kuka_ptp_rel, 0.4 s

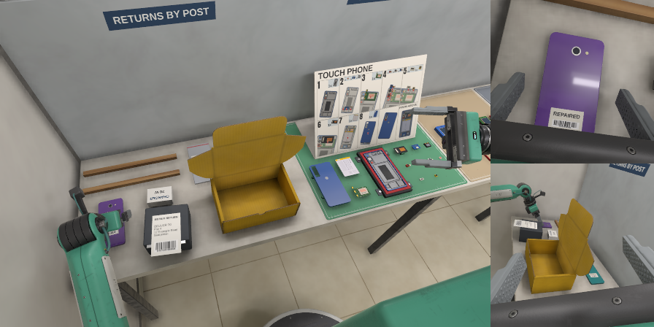R joints -2 32 17 131 -73 68 -69, 445 -227 1159, 36 93 -7, 85 -30 43, 110. L joints 4 32 14 94 -142 70 -10, 590 542 853, 57 0 -82, 1 -100 1, 104. Torso joints 721. Base. Camera 133 290 1642, 56 -19 -81, -27 -96 4

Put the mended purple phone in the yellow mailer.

L: PTP_REL {A1 -0.19, A2 -1.01, A3 0.25, A4 -0.93, A5 -0.56, A6 -0.94, A7 -1.04}
